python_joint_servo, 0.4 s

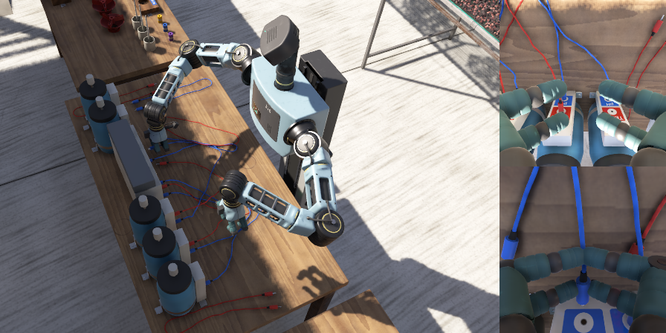R joints 49 59 -68 103 -115 80 133, 448 -273 32, 3 0 -100, 0 100 0, 0, tips 19 -4 107, 19 6 108, -19 11 107, -19 -11 107. L joints 55 72 -42 125 -90 108 139, 382 289 243, 0 0 -100, 0 100 0, 26, tips 19 21 109, 19 -21 109, -19 -21 109, -19 21 109. Torso joints 724. Base. Camera 748 1001 1626, -30 -52 -80, -89 45 5
right.servo_j([0.854, 1.021, -1.193, 1.806, -2.003, 1.388, 2.320])
right.gripper.move(0.000)
right.move_thumb(0.019, -0.004, 0.107)
right.move_index(0.019, 0.006, 0.108)
right.move_middle(-0.019, 0.011, 0.107)
right.move_ring(-0.019, -0.011, 0.107)
left.servo_j([0.968, 1.248, -0.735, 2.185, -1.575, 1.880, 2.428])
left.gripper.move(0.026)
left.move_thumb(0.019, 0.021, 0.109)
left.move_index(0.019, -0.021, 0.109)
left.move_middle(-0.019, -0.021, 0.109)
left.move_ring(-0.019, 0.021, 0.109)
torso.move(0.724)
base.move(0.000, 0.000, 0.000)

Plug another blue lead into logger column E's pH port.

right.servo_j([0.898, 0.944, -1.188, 1.681, -1.982, 1.416, 2.229])
right.move_thumb(0.019, 0.007, 0.096)
right.move_index(0.019, -0.012, 0.090)
right.move_middle(-0.019, -0.008, 0.091)
right.move_ring(-0.019, 0.008, 0.090)
left.servo_j([0.968, 1.247, -0.736, 2.183, -1.576, 1.881, 2.427])
left.move_index(0.019, -0.022, 0.109)
